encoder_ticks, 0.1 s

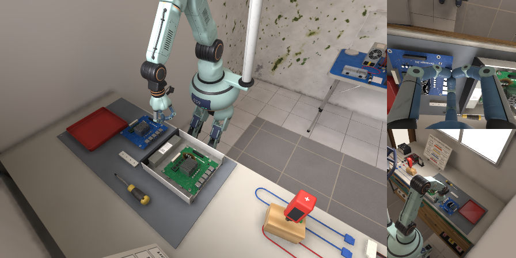R joints -5 15 118 1 39 -64, 396 41 82, -1 2 -100, 37 93 2, 3, tips 0 -9 132, 9 5 132, -9 5 132. Torso joints 261. Base. Camera 823 570 703, -54 -44 -72, -61 79 -3
1993,2224,3390,2062,2489,1316,3,0,-9,132,9,5,132,-9,5,132,261,0,0,2048

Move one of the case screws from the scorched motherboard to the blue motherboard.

2037,2243,3409,2053,2446,1280,0,0,-7,130,6,4,129,-6,3,129,261,0,0,2048
